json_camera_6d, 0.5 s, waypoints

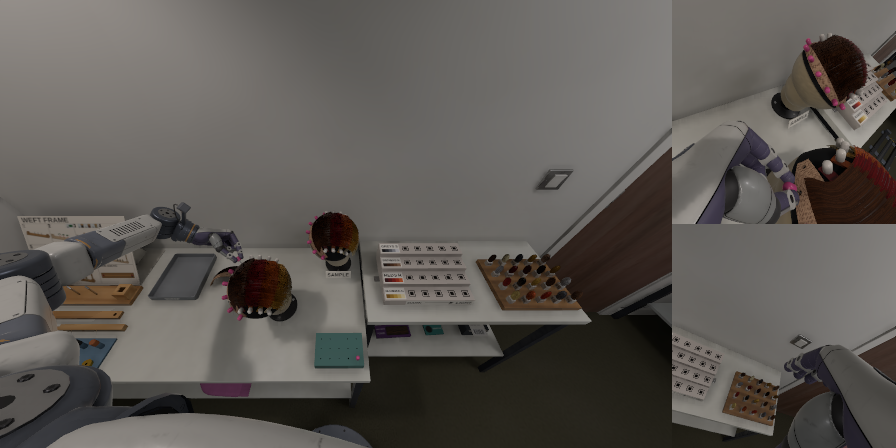R 509 -91 210, 0 72 70, 23 -68 70, 96, tips 15 -12 123, 21 106 124, 4 106 125, -13 107 122, -28 104 102. L -313 104 709, 64 77 -4, -45 33 -83, 0, tips 13 -36 125, 17 -56 126, 6 -44 64, -10 -41 58, -22 -41 52. Base. Head 13 44. Camera 856, 0 -72 -70
{"right": {"position": [0.509, -0.091, 0.210], "rotation": [-0.973, -0.160, 0.166, 0.230, -0.676, 0.700], "gripper": 0.096, "thumb": [0.015, -0.012, 0.123], "index": [0.021, 0.106, 0.124], "middle": [0.004, 0.106, 0.125], "ring": [-0.013, 0.107, 0.122], "little": [-0.028, 0.104, 0.102]}, "left": {"position": [-0.313, 0.104, 0.709], "rotation": [0.624, -0.544, -0.561, -0.451, 0.335, -0.827], "gripper": 0.000, "thumb": [0.013, -0.036, 0.125], "index": [0.017, -0.056, 0.126], "middle": [0.006, -0.044, 0.064], "ring": [-0.010, -0.041, 0.058], "little": [-0.022, -0.041, 0.052]}, "base": [0.000, 0.000, 0.000], "head": [0.233, 0.769]}

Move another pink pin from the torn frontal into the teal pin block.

{"right": {"position": [0.508, -0.091, 0.211], "rotation": [-0.973, -0.160, 0.166, 0.230, -0.676, 0.700], "gripper": 0.096, "thumb": [0.015, -0.012, 0.123], "index": [0.021, 0.106, 0.124], "middle": [0.004, 0.106, 0.125], "ring": [-0.013, 0.107, 0.122], "little": [-0.028, 0.104, 0.102]}, "left": {"position": [-0.316, 0.101, 0.710], "rotation": [0.624, -0.543, -0.561, -0.452, 0.335, -0.827], "gripper": 0.000, "thumb": [0.020, -0.068, 0.110], "index": [0.022, -0.024, 0.109], "middle": [0.006, -0.045, 0.063], "ring": [-0.010, -0.043, 0.055], "little": [-0.022, -0.042, 0.050]}, "base": [0.000, 0.000, 0.000], "head": [0.233, 0.769]}
